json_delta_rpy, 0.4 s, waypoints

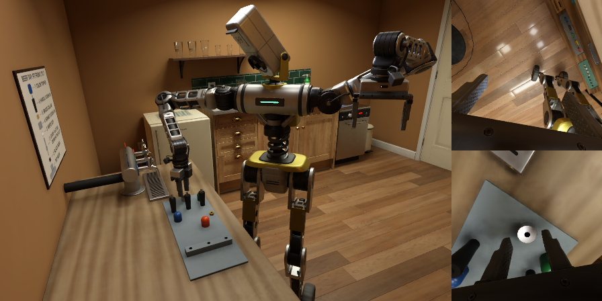R 266 -348 54, 0 0 -100, -100 -5 0, 44. L 330 374 423, 0 0 -100, 0 -100 0, 110. Base. Camera 1198 307 641, -85 -40 -34, -41 91 -5

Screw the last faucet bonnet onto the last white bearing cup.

{"right": {"position": {"x": 0.0, "y": 0.0, "z": -30.0}, "rotation": {"roll": 0.1, "pitch": 0.1, "yaw": 0.0}}, "left": {"position": {"x": 0.3, "y": 0.0, "z": -0.2}}}
